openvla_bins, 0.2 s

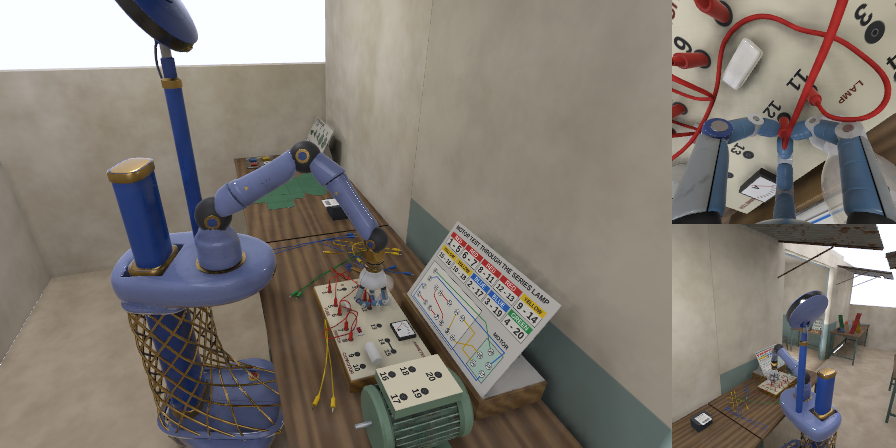R 117 268 1263, -1 88 48, 89 -20 40, 6, tips 0 -14 134, 9 9 133, -5 5 131. Base. Camera 909, 1 -88 -48

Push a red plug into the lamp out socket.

128 128 128 128 128 128 0 128 126 129 130 131 130 127 130 128 128 128 128
